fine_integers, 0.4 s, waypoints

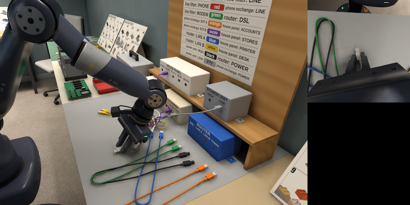R 445 -103 20, -42 21 -88, -18 93 31, 16. Base. Camera 299 -643 486, 39 79 -48, 90 -44 1
44452,-10263,1956,3402,-26850,-3743,1593,0,0,0

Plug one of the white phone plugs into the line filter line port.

44420,-10238,1940,3403,-26846,-3767,650,-9,0,0
